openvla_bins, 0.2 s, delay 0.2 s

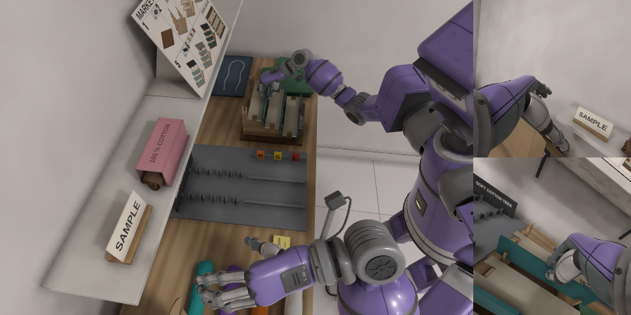R 122 -257 1334, -11 64 76, -99 -17 0, 1, tips 15 37 124, 24 54 125, 6 53 125, -10 43 56. L -14 170 519, -70 6 71, 65 -37 67, 96, tips 15 12 123, 21 -106 124, 4 -106 125, -13 -107 122. Base. Camera 1026, -5 -63 -77

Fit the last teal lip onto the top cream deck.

128 128 128 128 128 128 0 128 128 128 128 128 128 128 128 128 128 128 128 128 128 128 128 128 128 255 128 128 128 128 128 128 128 128 128 128 128 128 128 128 128
